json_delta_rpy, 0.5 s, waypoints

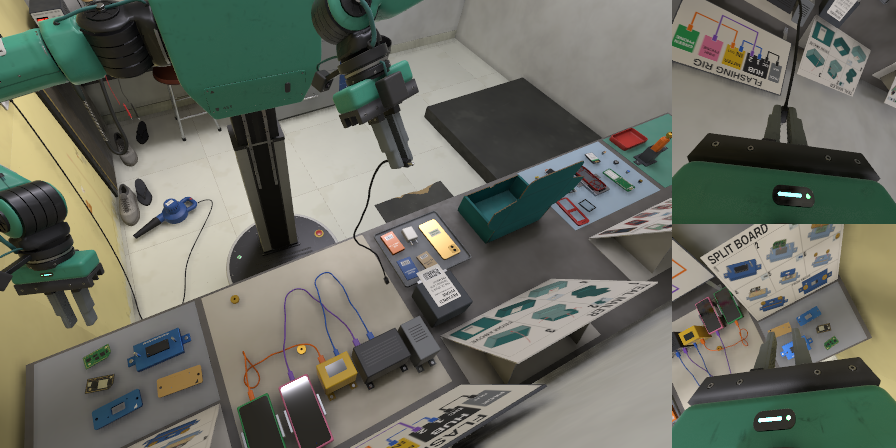R 532 -425 1206, 48 -10 -87, -22 -98 0, 23. L 568 135 1443, 61 22 -76, -35 94 -1, 10. Base. Camera 892 -94 1816, -53 22 -82, 35 94 2

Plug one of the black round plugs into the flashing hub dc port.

{"right": {"position": {"x": 0.6, "y": -0.4, "z": -0.4}}, "left": {"position": {"x": -43.6, "y": -24.0, "z": -149.8}, "rotation": {"roll": -0.5, "pitch": 0.5, "yaw": -1.0}, "grip": 0.00}}
